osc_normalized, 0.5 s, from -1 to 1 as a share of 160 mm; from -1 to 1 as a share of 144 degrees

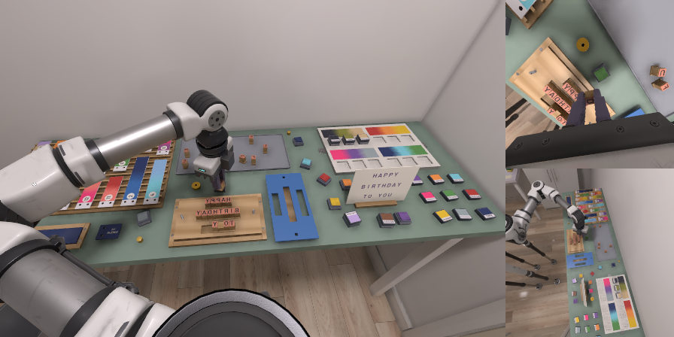R 656 -16 78, 2 0 -100, 83 -56 1, 16. Base. Head -13 48. Camera 247 -17 571, 65 -15 -74, -22 -98 0

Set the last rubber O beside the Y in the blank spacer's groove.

[-0.561, 0.261, -0.029, 0.000, 0.001, 0.162, 0.83, 0.000, 0.000, 0.000, 0.000, 0.000]
